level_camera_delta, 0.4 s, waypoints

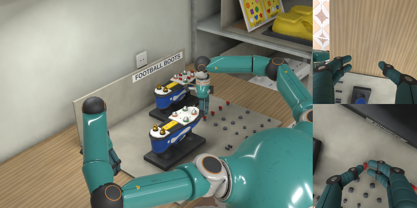R 154 1022 1665, 1 100 0, 24 0 97, 8, tips 0 -11 143, 12 16 145, -12 12 145. L -219 899 1138, 1 100 1, -82 0 58, 62, tips 0 40 145, 12 -39 146, -12 -39 147. Base. Camera 1076, -3 50 86, 100 5 0

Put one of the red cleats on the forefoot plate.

R500502500500495500508t500494502i500500501m500503502 L500500500500500500501t500500500i500500500m500500500 B500500500
